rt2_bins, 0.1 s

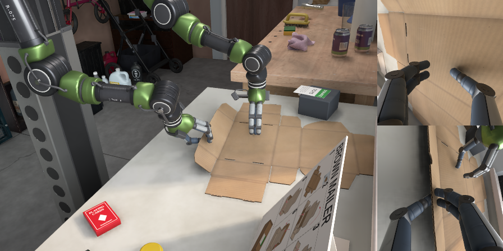R 529 -18 46, 55 57 -62, 72 7 69, 0, tips 0 -17 142, 12 -3 143, -12 -2 143. L 657 90 33, 11 -52 -85, -15 84 -53, 39, tips 0 28 145, 12 -28 146, -12 -28 146. Base. Camera 882 -861 607, -39 78 -49, 91 40 -8

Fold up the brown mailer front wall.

0 128 128 128 128 128 128 255 128 128 128 128 128 128 128 128 128 128 128 128 128 128 128 113 128 128 128 128 128 128 128 128 128 128 128 128
